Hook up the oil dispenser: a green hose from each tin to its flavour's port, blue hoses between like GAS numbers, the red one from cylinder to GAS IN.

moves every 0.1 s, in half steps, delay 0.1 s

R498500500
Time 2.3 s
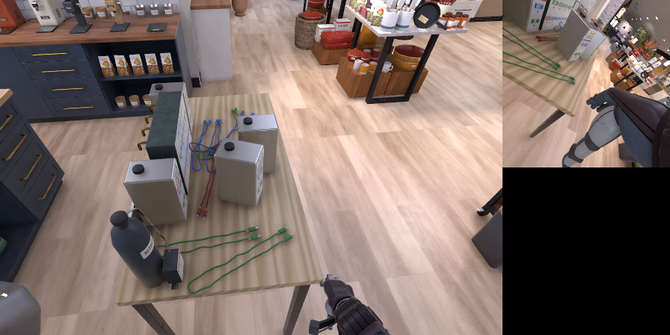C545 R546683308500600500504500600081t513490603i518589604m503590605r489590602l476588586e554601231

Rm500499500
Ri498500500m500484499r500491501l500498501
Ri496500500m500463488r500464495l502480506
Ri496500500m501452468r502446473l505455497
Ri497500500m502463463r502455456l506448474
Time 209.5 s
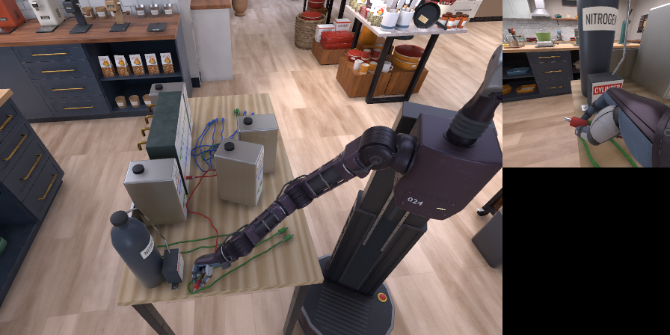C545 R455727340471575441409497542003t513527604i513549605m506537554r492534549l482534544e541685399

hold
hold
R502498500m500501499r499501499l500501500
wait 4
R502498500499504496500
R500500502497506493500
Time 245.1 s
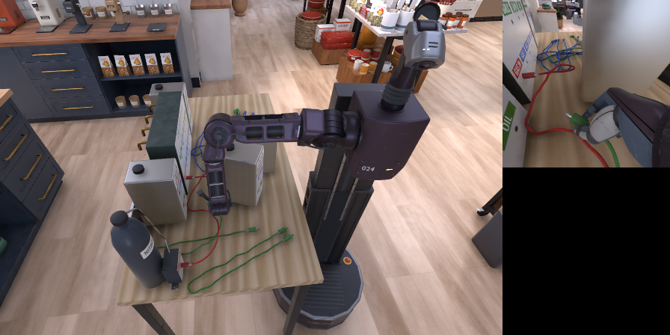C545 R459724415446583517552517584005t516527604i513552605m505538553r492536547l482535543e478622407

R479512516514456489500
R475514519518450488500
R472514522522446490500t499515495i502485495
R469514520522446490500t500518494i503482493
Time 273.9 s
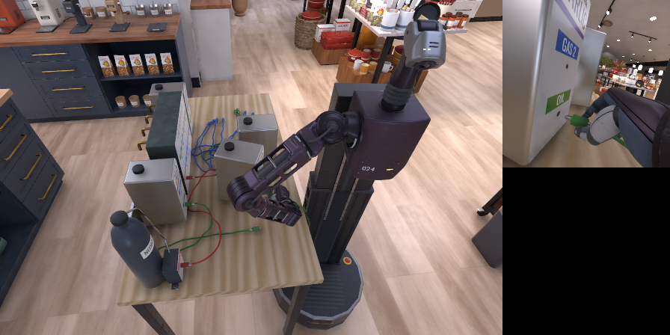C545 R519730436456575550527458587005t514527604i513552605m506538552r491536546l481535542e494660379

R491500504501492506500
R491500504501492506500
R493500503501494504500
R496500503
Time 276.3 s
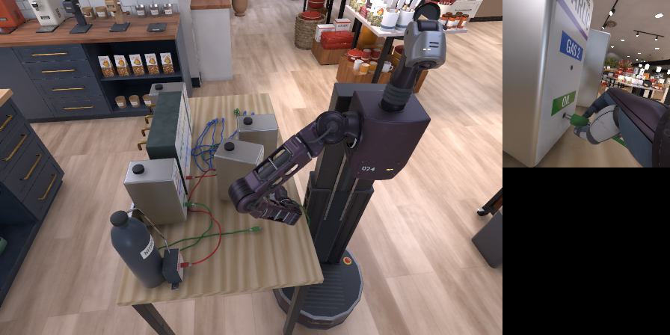C545 R517730437451573548523458588005t515527604i513552605m506538552r491536546l481535543e495662378

R502500500500496500500
R502500500
hold
hold
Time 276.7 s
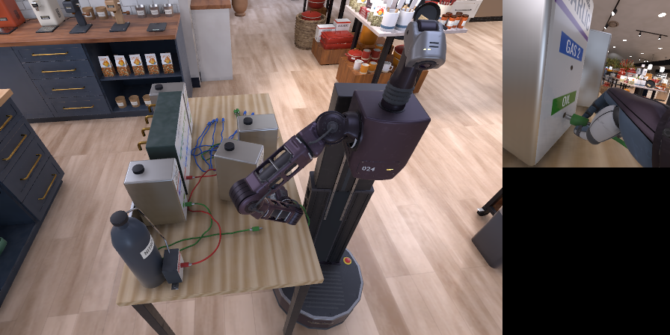C545 R517730437449573546521458588005t515527604i513552605m506538552r491536546l481535543e496662378

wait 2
R498498500
R496498501
R494498501
R492500502
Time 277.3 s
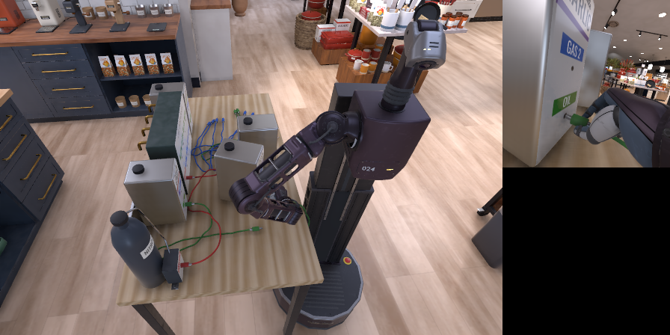C545 R516730437449573546521458588005t515527604i513552605m506538552r491536546l481535543e495662378

R493500503
R491500504
R489500504t502517494i503483494
R489500504t503520492i504480492
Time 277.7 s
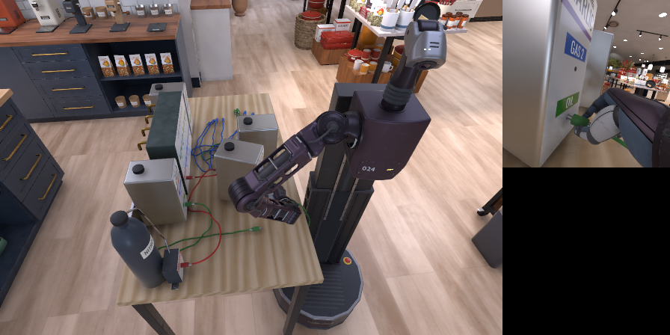C545 R515730437450573546521458588005t514527604i513552605m506538552r491536546l481535543e495661379

R490500502t504522490i504478490
R492500502t505525489i504474488
Rt505526488i500471485
Rt507527487i504470484
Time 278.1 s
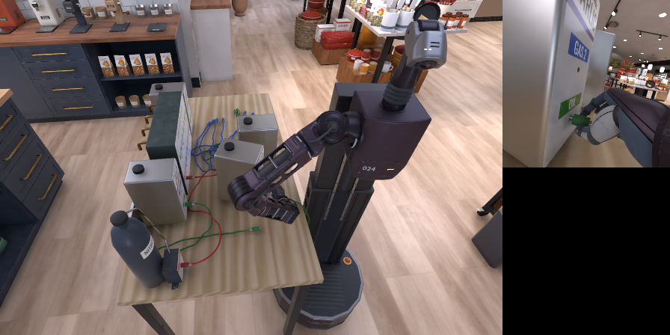C545 R514730438450573546521458588003t512529604i516552606m506538552r491536546l481535543e494660379

Ri506472485
Rt508528486
hold
hold
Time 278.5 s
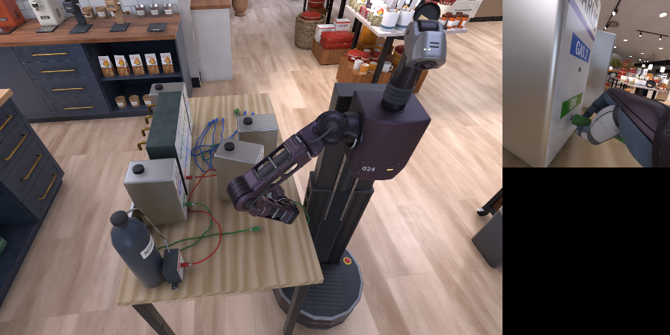C545 R514730437449573546521458588004t512529604i513551605m506538552r491536546l481535543e494660379

hold
hold
hold
hold
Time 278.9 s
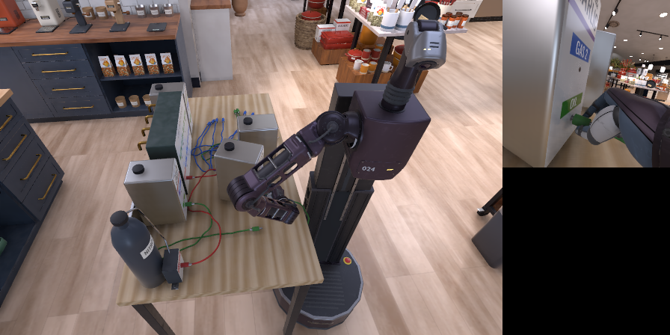C545 R514730437449573546521458588004t513529604i513551605m506538552r491536546l481535543e494661379

hold
hold
hold
hold
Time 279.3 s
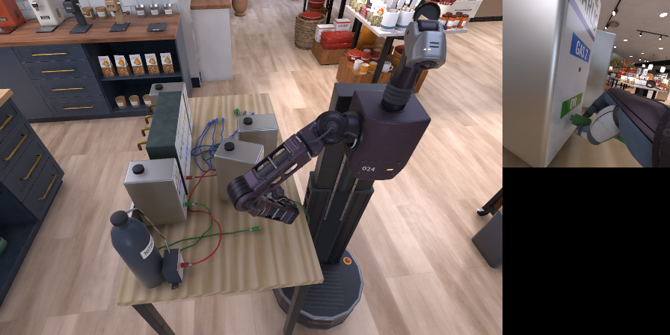C545 R514730437449573546521458588004t513529604i513551605m506538552r491536546l481535543e494661379

R502500500t504515495i502485495
Rt499500500i500499500
Rt500498500i500502500
Rt500496500i500504500
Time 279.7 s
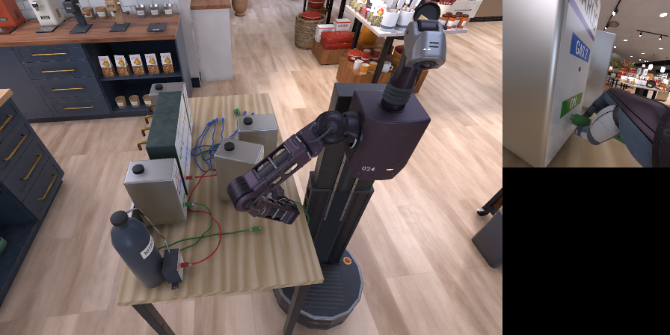C545 R514730437449573546521458588006t513527604i513553606m506538552r491536546l481535543e494661379

Rt500492500i500507500m500500502r500500501l500500501
R504498499t500492500i500507500m500497504r500498505l501498504
Rt500495500i500503500m500498506r500499503l501499503
Rm499499506r501498505l501498504
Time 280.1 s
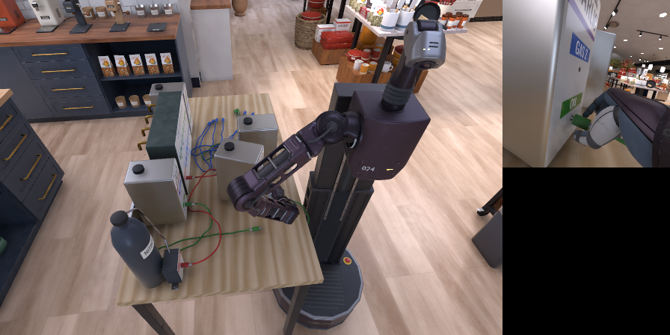C545 R514730437449573546521458588016t512520604i513560605m506536555r491535549l481534545e494661379

R502500500m499500505r500500503l500500502
Rm500501504r500500503l500500502
Rm500500502r500500502l500500501
R507498497m500501502r500500502l500500501
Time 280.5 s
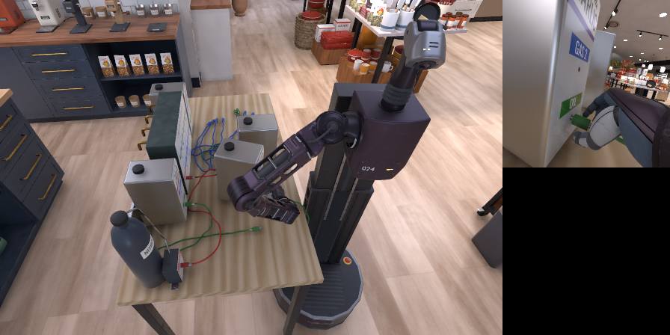C545 R514730437449573546521458588016t512519604i513559605m505536561r491535553l481534548e494661379

R515498493502504502500
R522498490503506504500r500500501l501500501
R526498489501506504500
R521496492500504502500r500499501
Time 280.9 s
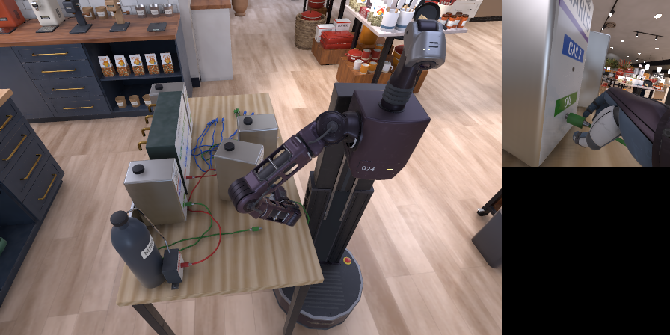C545 R517730436450571548524458587016t512519604i513559605m505537562r491535555l482533549e495661378

R511498496l500500501
hold
Rl500499501
hold
Rt500504500i500495500
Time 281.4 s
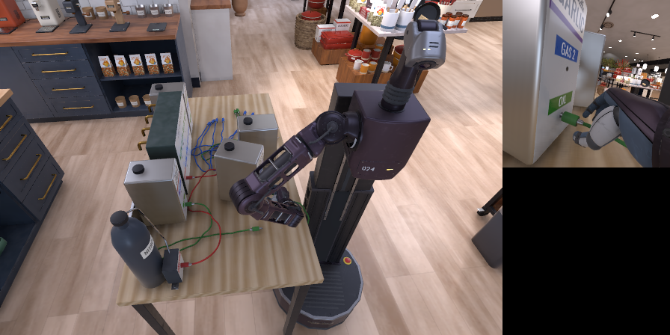C545 R519730435450571549525458587016t512519604i513559605m505537562r491534556l482533550e496662377

hold
Rt500504500i500495500
Rt500504500i500494500
Ri500495500
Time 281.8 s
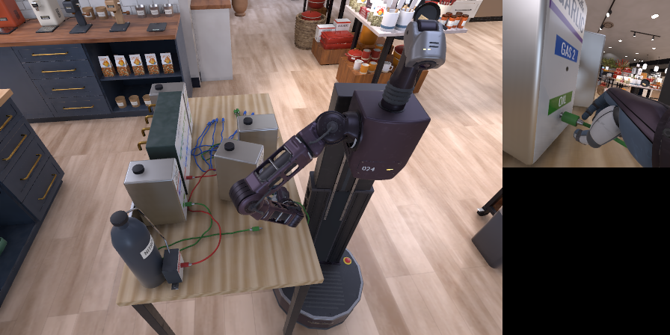C545 R519730435450571549525458587010t513523604i513554606m505537562r491534556l482532550e496662377

Rt500503500i500494500
Rt500504500i501494500
Ri501494500
Rt500504500i500497499
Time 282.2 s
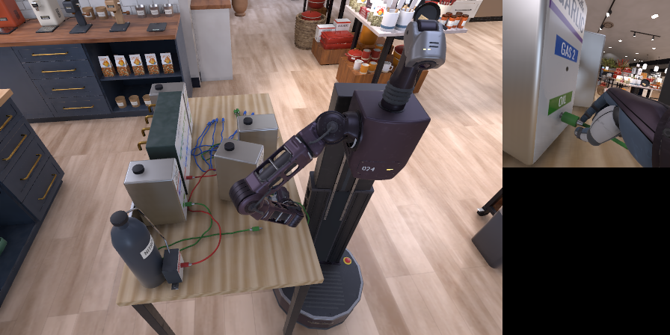C545 R519730435450571549525458587003t513527604i513548606m505537563r491534556l482532550e496662377

Rt500504500i500500499
Rt500504500
Rt500505499i501492498
Rt502515494i504480493m500500497r500500498l501500498
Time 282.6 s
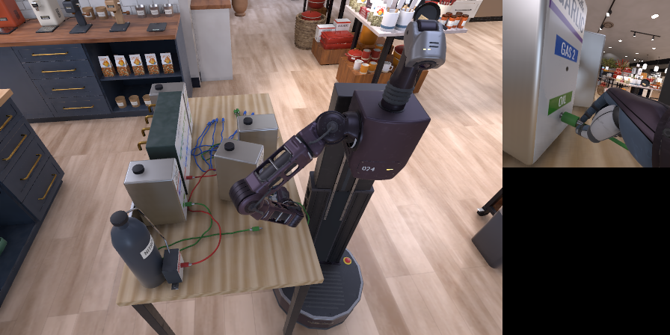C545 R519730435450571549525458587000t513530605i513549606m505537563r491534556l482532550e496662377

Rt503523488i506472486
Rt503526487i506471485r500500497
R498500500t503527487i506472485m500500497l501500498
R496500501i506472484r500500498
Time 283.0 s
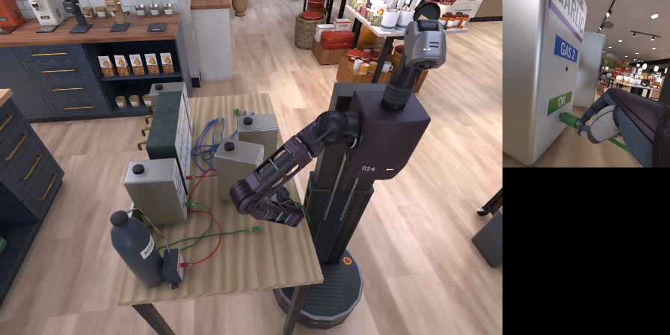C545 R519730435450571549525458587000t513529604i514544605m505537560r492533553l483532548e496662377

Rt504531485i507470482m500500497r500500498l500500498
R496500501m500500497r500500498l500500498
Ri507470482r500500498
Rm500500498r500500498l500500498
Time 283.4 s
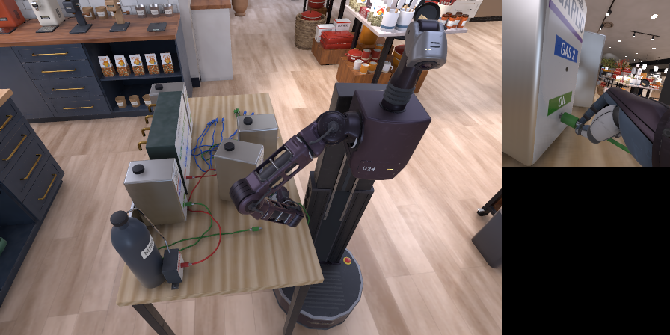C545 R519730435450571549525458587000t513529605i514544606m505537556r492533551l482533546e496662378

Rt504531484i507469481m500500498r500500498
hold
hold
R495498505m500501499r500501499l500501499
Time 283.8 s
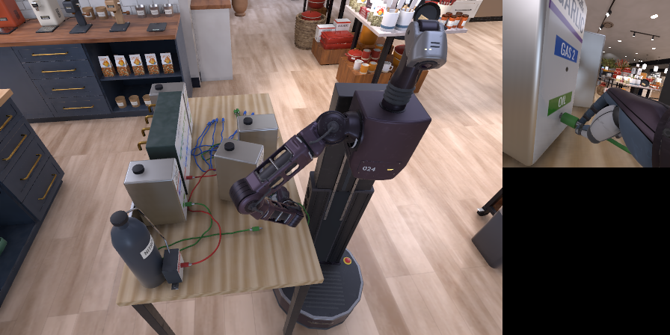C545 R519730435450571549525458587000t513529605i514544606m505537554r492533549l482533544e495662378

R492496510
R489496508
R487498507
R485500505r500501499l500501499
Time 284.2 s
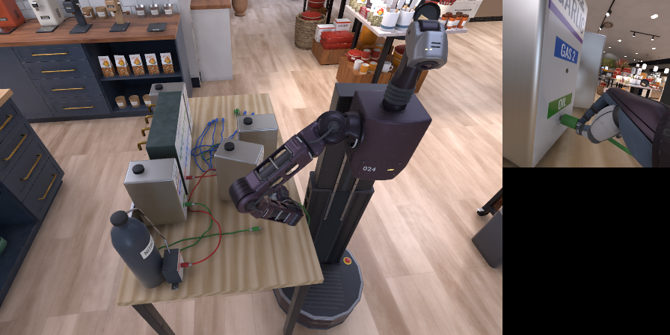C545 R518729436450572549525458587000t511530604i514544606m505538553r492534548l482534544e495661378

R482502503
R480504504
R480504502
R478504502r499501499l500501500
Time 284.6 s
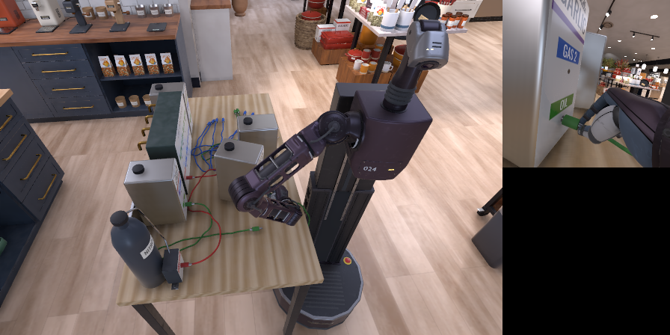C545 R518729436451572550526458587000t509530604i514544606m505538553r492535547l482535543e494661379

R476506501
hold
hold
hold
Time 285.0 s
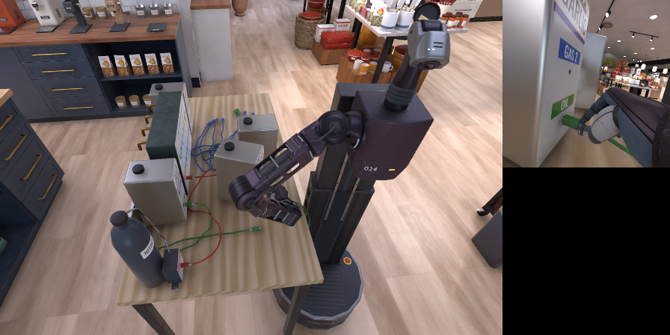C545 R517729436451571550526458587000t509531604i514545606m505538553r491536547l481535543e494660379

hold
hold
hold
hold
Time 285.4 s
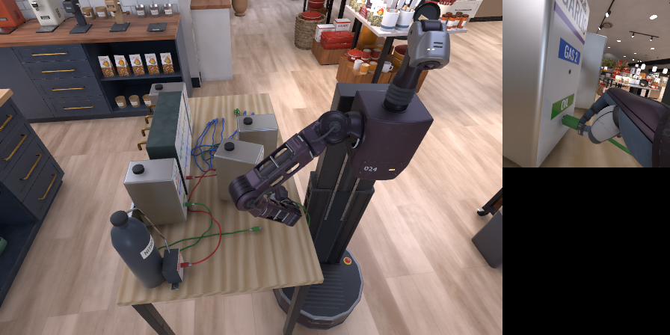C545 R517729436451571550526458587000t509531604i514545606m505538553r491536547l481535543e494660379

hold
hold
hold
hold
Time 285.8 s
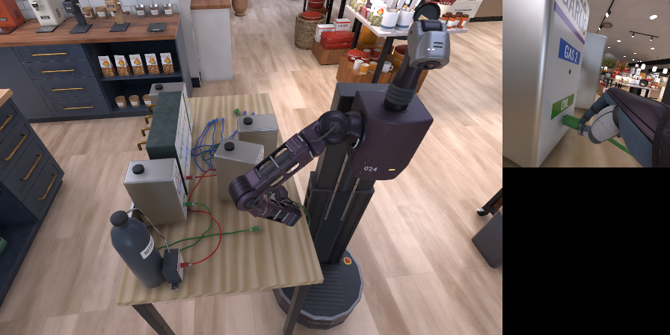C545 R517729436451571550526458587000t509531604i514545606m505538553r491536547l481535543e494660379

hold
hold
hold
hold
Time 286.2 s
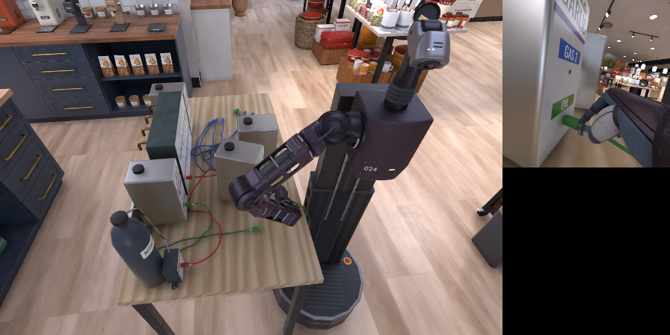C545 R517729436451571550526458587000t509531604i514545606m505538553r491536547l481535543e494660379

R480504504
R483502505
hold
R486504503
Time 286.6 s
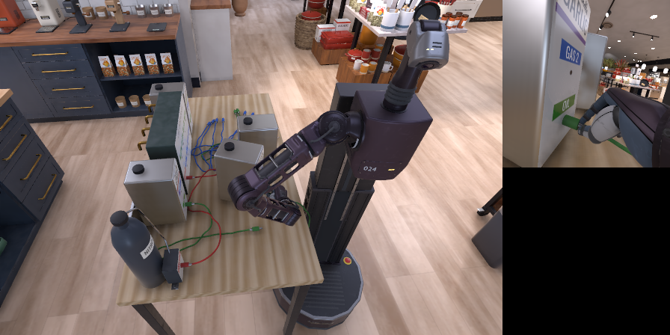C545 R516729436451571550526457587000t509530604i514544606m505538553r491536547l481535543e494660379

R486504503t507527488i506472484
R482504503t506522491i505476488r500500501
R480504502t506520493i504478490m500499501l501499501
R480506502t505514495i503484493m500499502r500500502l501499502
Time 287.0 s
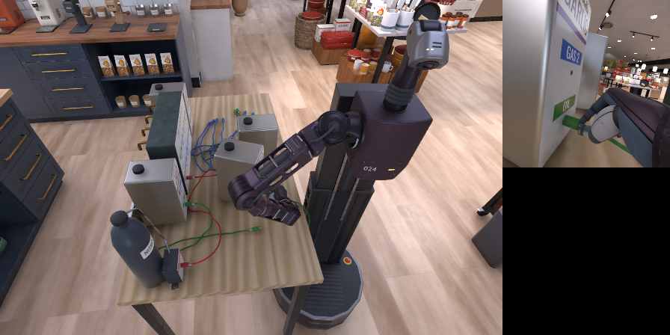C545 R516729436451571550526458587000t508530604i514545606m505538553r491536547l481535543e493660379

R480506502t505508498i502489496m500499503r500499502l501499502
Rt505509498m500500503r500499503l500499503
hold
Rm500500502r500500502
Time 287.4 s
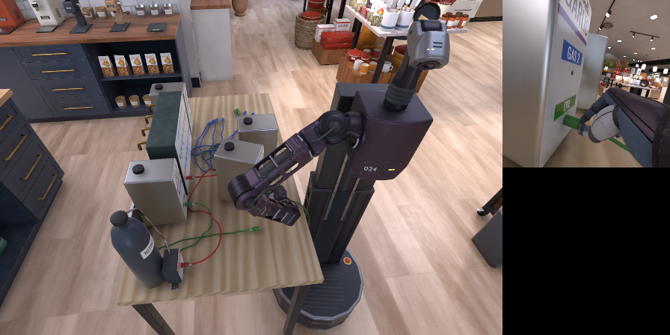C545 R516729436451571550526457587000t509531604i513546606m505537556r491535550l482534545e493659379

Rm500500502l501500501
Rr500500501
hold
hold
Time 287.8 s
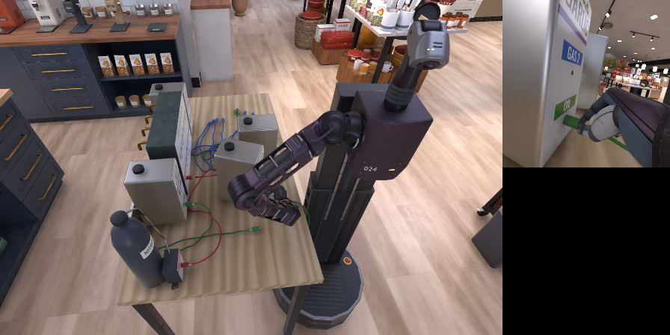C545 R516729436451571550526457587000t510531604i513546606m505537558r491535552l482534547e493659379

R490504502
R498504500
R507502497
R513500495
